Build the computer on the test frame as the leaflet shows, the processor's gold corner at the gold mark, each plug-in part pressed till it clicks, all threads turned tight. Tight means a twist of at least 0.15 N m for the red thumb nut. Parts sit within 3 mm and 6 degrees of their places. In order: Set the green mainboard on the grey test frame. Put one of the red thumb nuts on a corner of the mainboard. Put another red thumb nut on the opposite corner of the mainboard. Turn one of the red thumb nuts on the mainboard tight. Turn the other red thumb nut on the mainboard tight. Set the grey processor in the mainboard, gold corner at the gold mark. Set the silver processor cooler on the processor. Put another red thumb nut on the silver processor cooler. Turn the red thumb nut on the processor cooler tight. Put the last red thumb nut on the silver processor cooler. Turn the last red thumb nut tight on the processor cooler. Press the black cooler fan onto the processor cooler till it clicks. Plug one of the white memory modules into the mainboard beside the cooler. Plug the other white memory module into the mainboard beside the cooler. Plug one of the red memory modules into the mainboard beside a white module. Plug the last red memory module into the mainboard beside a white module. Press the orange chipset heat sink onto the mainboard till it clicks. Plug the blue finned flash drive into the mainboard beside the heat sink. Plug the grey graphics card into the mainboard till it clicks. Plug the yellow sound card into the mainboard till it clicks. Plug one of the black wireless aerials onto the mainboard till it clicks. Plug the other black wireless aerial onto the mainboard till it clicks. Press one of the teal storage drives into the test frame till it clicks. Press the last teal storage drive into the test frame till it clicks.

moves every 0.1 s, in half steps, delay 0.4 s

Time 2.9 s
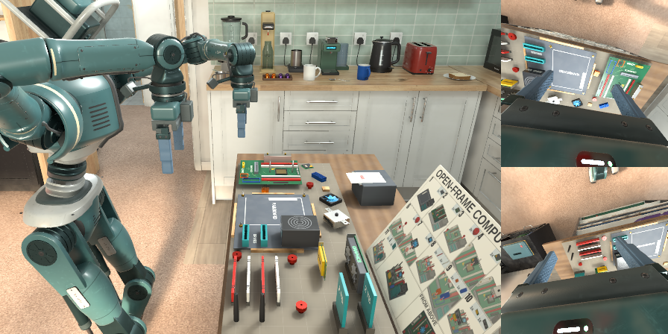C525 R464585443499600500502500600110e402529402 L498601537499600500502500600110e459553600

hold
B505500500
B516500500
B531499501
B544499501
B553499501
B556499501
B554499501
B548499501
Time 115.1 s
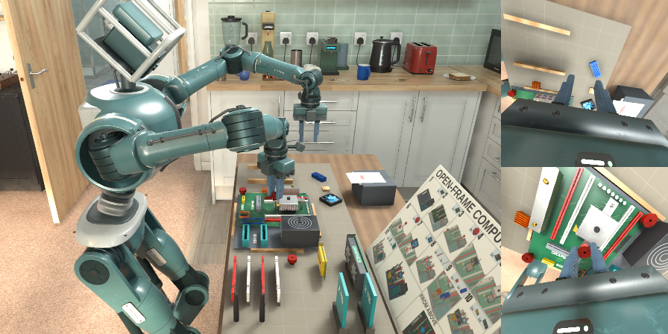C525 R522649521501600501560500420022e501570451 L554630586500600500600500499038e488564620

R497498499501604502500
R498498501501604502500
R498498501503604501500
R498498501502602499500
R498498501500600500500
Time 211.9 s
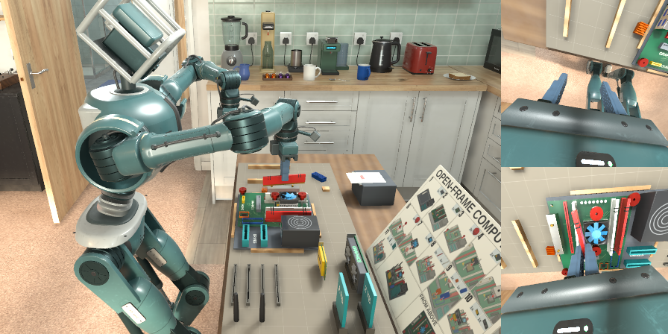C525 R529639529499600500513500401005e503574459 L486630587500600501499501400062e450579651

R502526499
R500518500
R500508500
hold
R500500500
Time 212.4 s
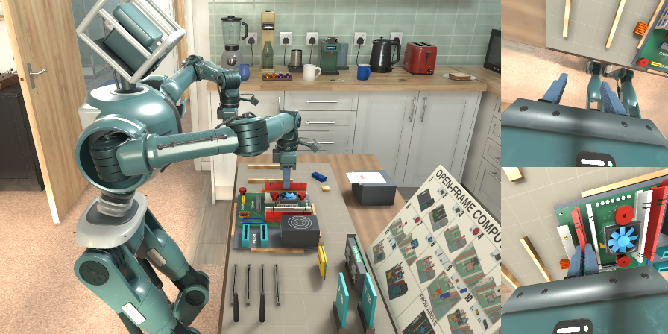C525 R531650537500600500500500400005e504580468 L486630587500600501499501400062e449579651

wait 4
R500502500
R500506500501500502500
R500510500
R500510500
R500510500
R500512500
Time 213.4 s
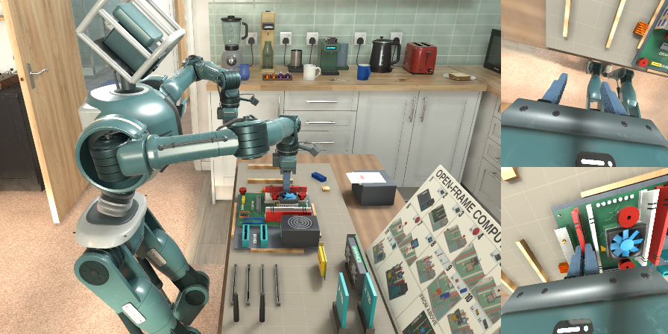C525 R531653537500600500500500400005e504582469 L486630587500600500499500400062e449579651

R500512500
R500514500
R500520500
R500524500
R499530498
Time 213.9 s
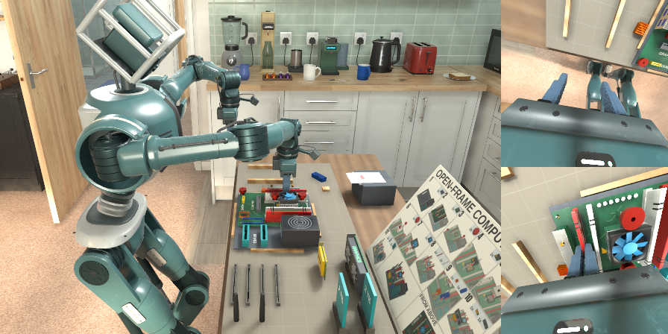C525 R531655537499600500499500400005e504583469 L486630587500600501499501400062e449579651

R499534498
R499540498
R499544498
R499548498
R503502501
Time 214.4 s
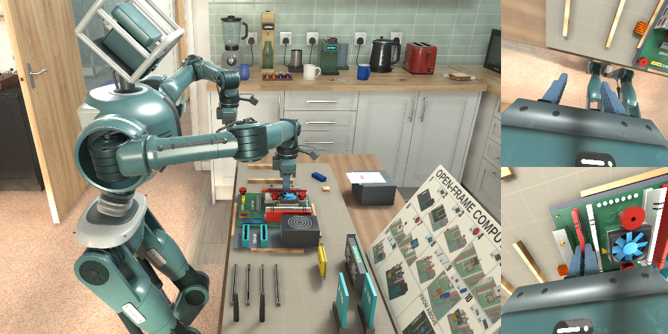C525 R531655537500600501499501400005e504584469 L486630586500600501499501400062e449579651

L505502502
hold
hold
hold
hold
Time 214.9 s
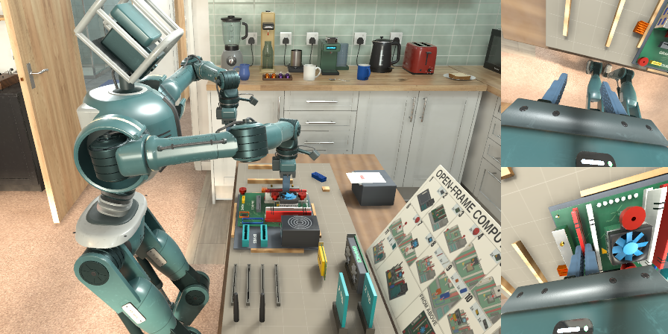C525 R531656537500600500500500400005e504584469 L486630587500600501499501400062e449579651

R500498500
R500496500
hold
hold
R500500500500500500500
hold
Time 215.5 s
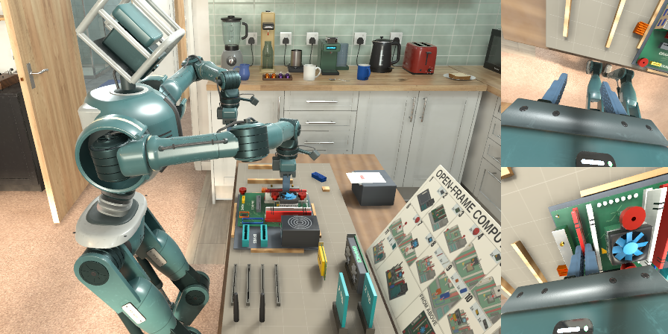C525 R531656537500600500500500400005e504583469 L486630587500600500499500400062e449579651

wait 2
R500500500500500500510
R500500500500500500505
R500498500 L502502499500500500477
R500476500 L513510486500488500500
R501450497501498502500 L529522470500472500500
R513436466501484502500 L546532455500452500500
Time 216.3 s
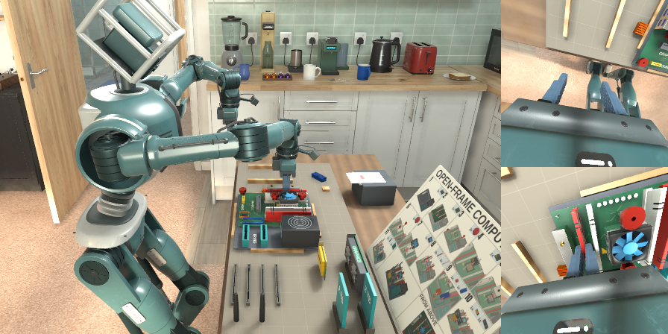C525 R531656537500600500500500400011e504583469 L486630587500600501499501400062e449579651

R529436427500470500528 L554538445500432500500
R539450401500458500500 L553538443500424500500e581472451
R544472392500450500500 L549534448500422500500
R546484388500444500500 L548534454500424500500
R547488386500440500500 L546534455499428498500
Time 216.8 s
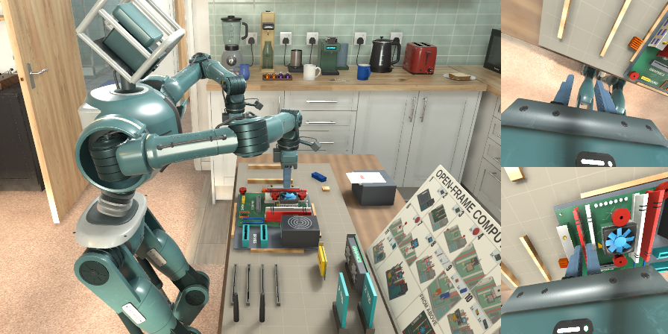C525 R533644532499600500508500400010e503577461 L494636579500600501527501404039e464573644

R546488384499436498500 L541532457499432498500
R546488384497434499500 L538532461500438500500e546500455
R547490386498434501500 L534534466500450500500e541504457
R548490383500432500500 L531534469499456498500e534508463
R544490389499438498500 L524534478499464498500
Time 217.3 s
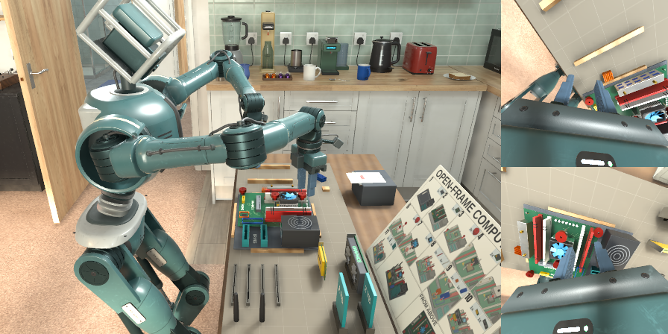C525 R544638504499600501551501414037e501577443 L506645566499600501580501439039e479571633

R541490396499444498500 L516534484500474500500
R539496404498452501500 L509528491500484500500
R535502415498462501500 L503520496
R528512430499470498500 L500510500499498498500
R522522445499476498500
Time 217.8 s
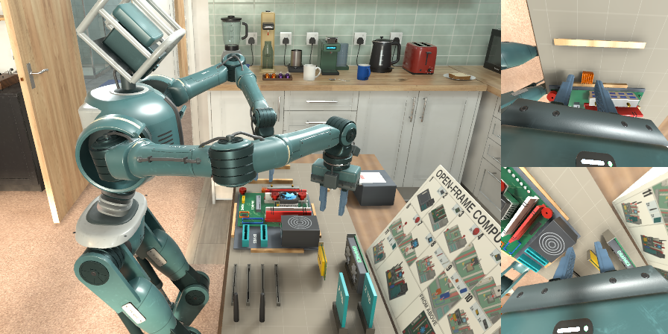C525 R557635472499600500591501459037e496579429 L515654557499600500599501483039e490573622

R516532459499482498500 L500500500
R511534478500488500500
R505528488498492501500
R501518497
R500510500
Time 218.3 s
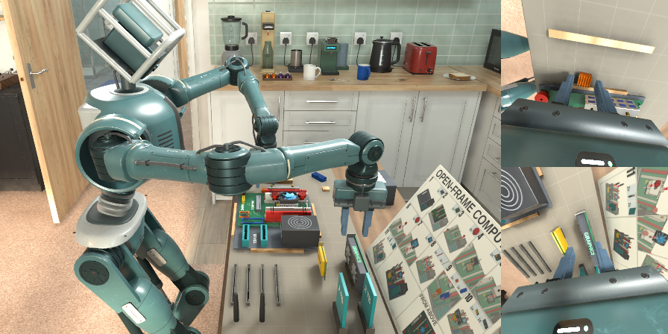C525 R565637450499600500600501493037e495582426 L516659556499600500600501491039e492575620

R500506500
hold
hold
hold
L499508498
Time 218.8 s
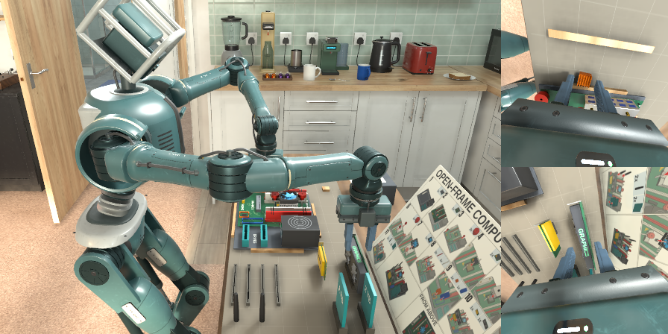C525 R567643447499600499600501499037e495585426 L516659556499600500600501491039e492575620

L501516497
L501516497
L500510500
hold
L500502500
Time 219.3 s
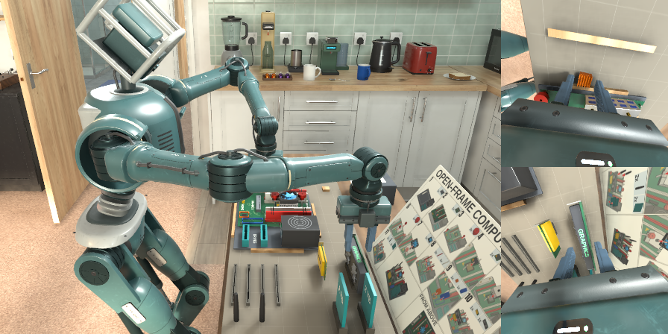C525 R567643447499600499600501499037e495585426 L516660555499600500600501490039e492575620

L500502500500500500461
hold
hold
hold
hold
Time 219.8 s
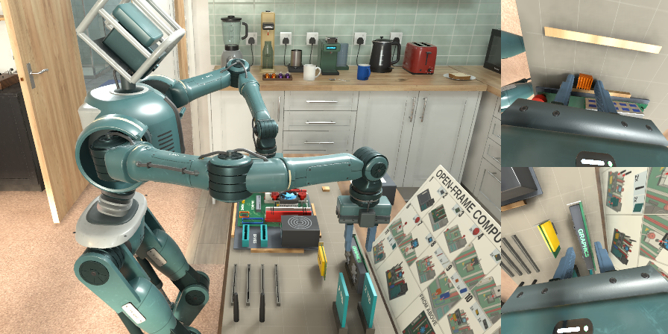C525 R567643447499600499600501499037e495585426 L516662555499600500600501491039e493576619

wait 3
L500472500
L498442496500502500500
L491418480500518500500
L482412459501538502500
L474434436501558502500e514464458
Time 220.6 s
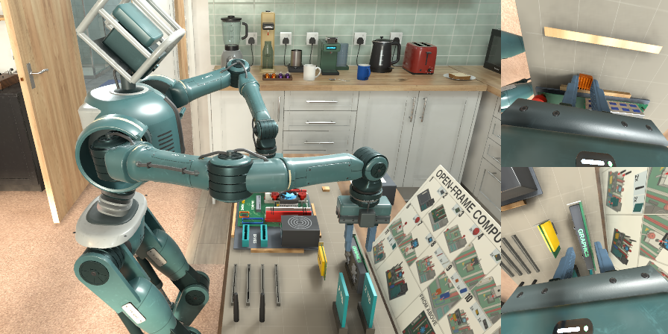C525 R567643447499600499600501499037e495585426 L516662555499600500600501490023e493577619

L469468421500570500500e526478443
L469488419500576500500e532492437
L471496422498576501500e530500438
L471504427498572501500
L472508431500568500500
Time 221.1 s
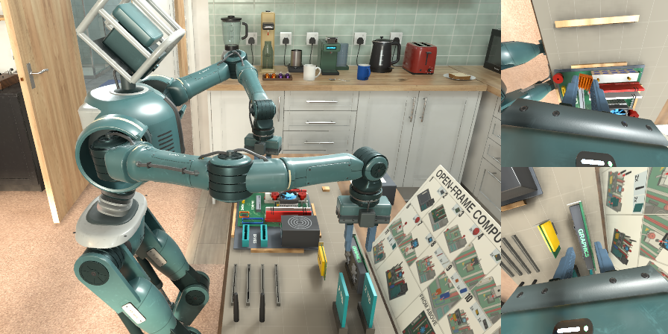C525 R567643447499600499600501499037e495585426 L512643547499600500593501464023e492567615

L474514436500562500500
L478520443498556501500
L481528453498548501500
L485536460500542500500
L490540474500532500500
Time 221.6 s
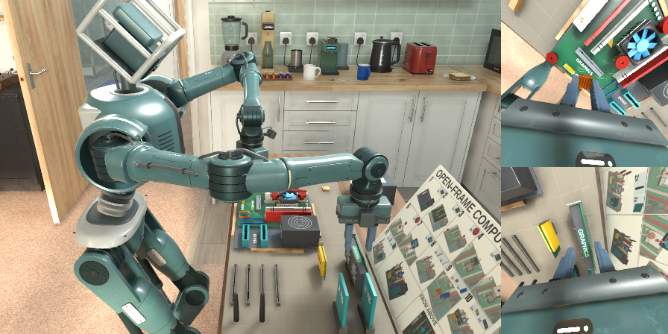C525 R567643447499600499600501499037e495585426 L504642526499600501547501412023e500567597

L495538487497522499500
L498528496497512499500
L499518498500506500500
R500500500
L500502500
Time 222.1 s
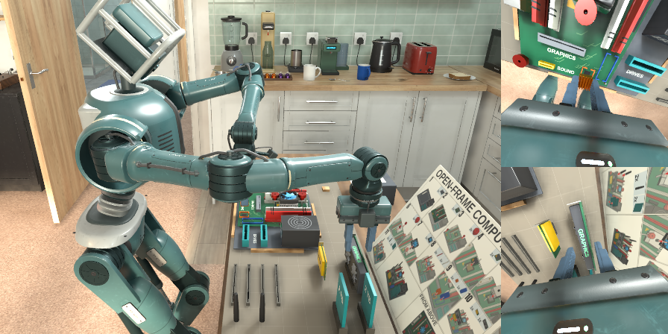C525 R567643447499600499600501499037e495585426 L499650514499600501505501400023e504574584

hold
hold
hold
hold
hold
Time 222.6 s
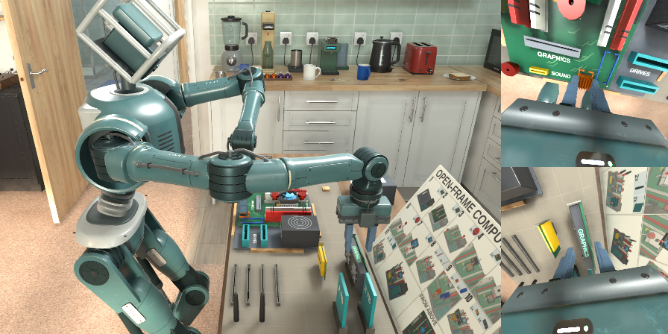C525 R567643447499600499600501499037e495585426 L499655513499600500499500400023e505576583

L502504499
L504508498
L502510499499500498500
L500510500
L500510500
L500510500
L500510500
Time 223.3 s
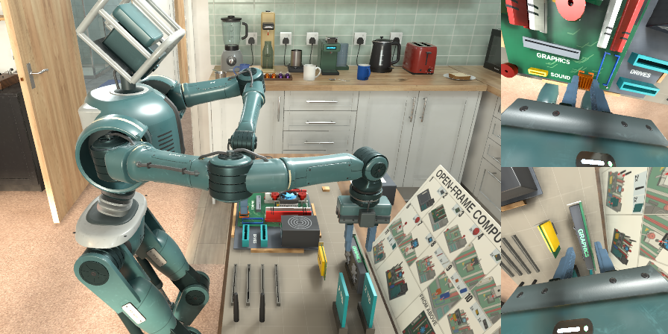C525 R567643447499600499600501499037e495585426 L499656513499600500499500400023e505577583

L500514500
L500518500
L500522500
L501526502
L501532502
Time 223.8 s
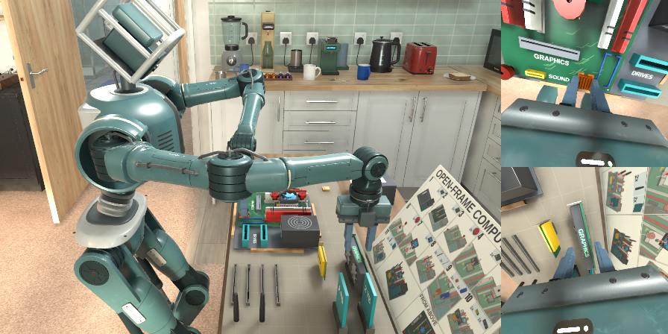C525 R567643447499600499600501499037e495585426 L499658513500600500499500400023e505578583

L502502499
hold
hold
hold
hold
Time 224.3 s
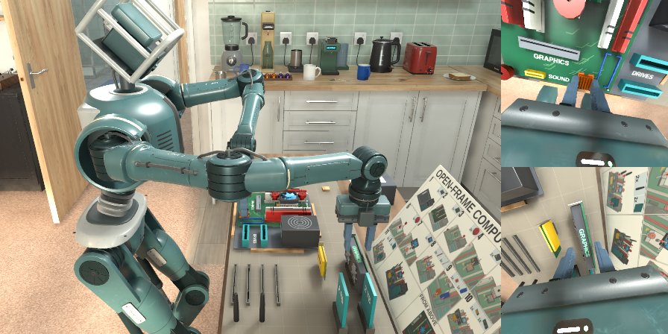C525 R566643447499600499600501499037e495585426 L499658513500600500499500400023e505578583

hold
L500500500
L500498500
hold
hold
L500498500500500500510
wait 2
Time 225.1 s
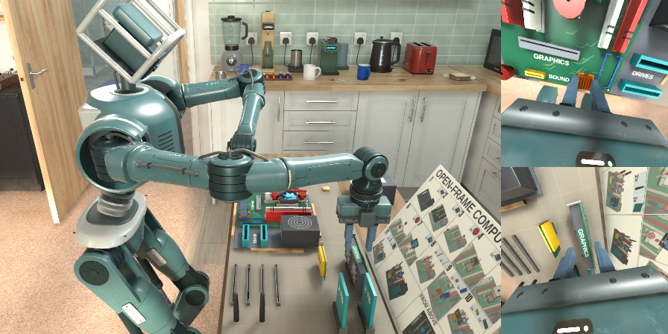C525 R567643447499600499600501499037e495585426 L499658513500600500499500400023e505578583

hold
L501496502
L503472501500502500500
L508448507500506500500
L530436534501512502500
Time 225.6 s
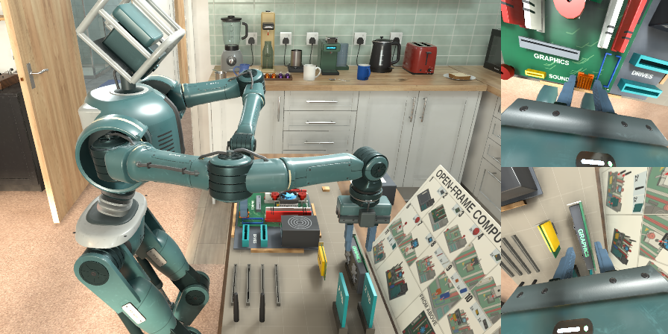C525 R567643447499600499600501499037e495585426 L499658513500600500499500400033e505578583

L556436561501520502504
L575456580500528500500
L582484587500532500500
L589496593500534500500
L589502593500538500500
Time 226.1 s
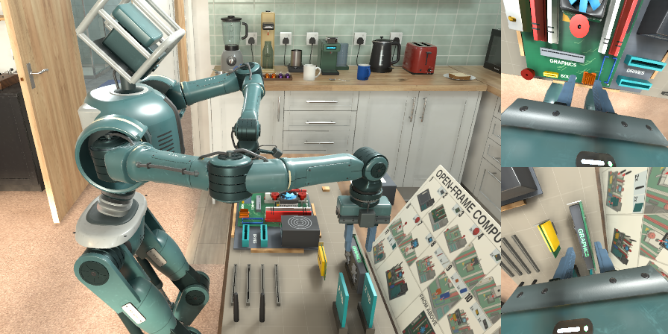C525 R567643447499600499600501499037e495585426 L504646518499600500492500400033e504573588

L587502594502540499500
L587502592502540499500
L587502594502540499500e488510527
L587502592502540499500e492508518
L584502587501536497500
